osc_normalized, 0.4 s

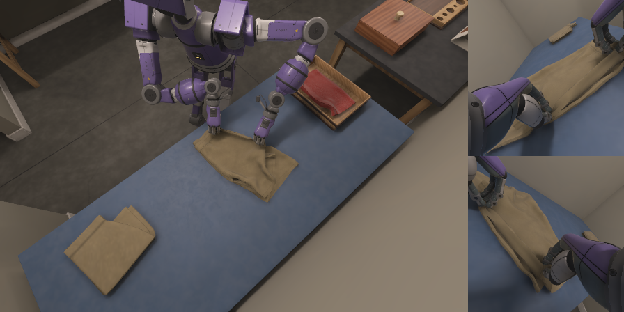R 319 163 31, 9 -4 -100, 96 26 7, 0, tips 11 47 121, 22 56 125, 3 60 126, -12 56 122. L 320 379 28, 13 -3 -99, -97 19 -13, 0, tips 16 -44 122, 21 -57 126, 4 -55 124, -13 -55 122. Base. Camera 842 431 1059, -36 -13 -92, -27 96 -3

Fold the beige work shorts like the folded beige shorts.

[-0.044, 0.001, -0.004, 0.000, 0.000, 0.000, 0.54, 0.004, -0.059, 0.000, 0.001, 0.050, -0.001, 0.000, 0.035, 0.000, 0.000, 0.041, 0.000, -0.034, 0.015, -0.005, -0.002, 0.032, 0.000, 0.58, -0.002, 0.056, 0.005, -0.001, -0.048, 0.005, -0.002, -0.043, 0.000, 0.000, -0.038, -0.001, 0.000, 0.000, 0.000]
